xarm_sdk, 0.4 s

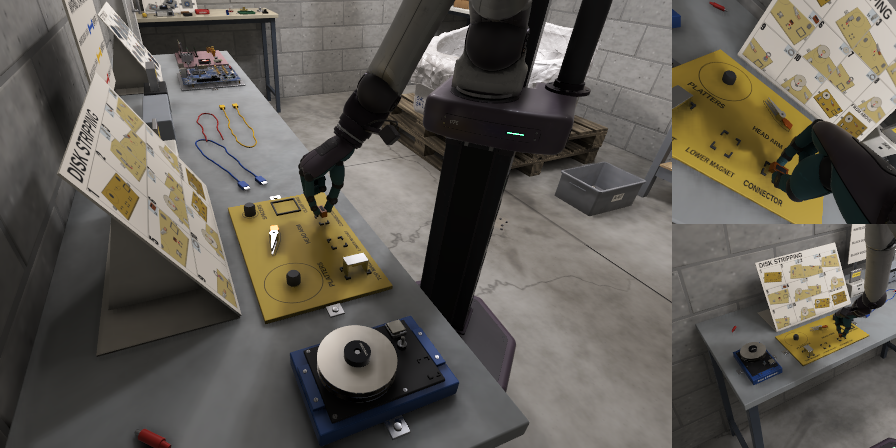R 395 -203 39, 0 0 -100, 77 -64 0, 1, tips 15 36 124, 16 58 126, 6 45 63, -10 43 56, -22 42 51. Base. Camera 966 131 451, -73 -39 -56, -48 88 2
arm.set_servo_cartesian([395.5, -203.4, 38.9, 179.9, -0.2, 50.2])
arm.set_gripper_position(6)
arm.move_thumb(15.1, 35.7, 124.5)
arm.move_index(16.4, 57.9, 125.8)
arm.move_middle(6.3, 45.0, 62.6)
arm.move_ring(-9.9, 43.3, 55.8)
arm.move_little(-21.9, 42.1, 50.8)
base.move(0.0, 0.0, 0.0)

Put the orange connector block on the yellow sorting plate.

arm.set_servo_cartesian([395.4, -203.8, 35.1, 179.9, -0.1, 50.2])
arm.set_gripper_position(0)
arm.move_thumb(16.5, 45.6, 122.0)
arm.move_index(17.7, 48.0, 122.7)
arm.move_middle(6.3, 45.0, 62.4)
arm.move_ring(-10.0, 42.7, 56.0)
arm.move_little(-21.2, 41.3, 50.6)
base.move(-0.1, -0.1, 0.0)
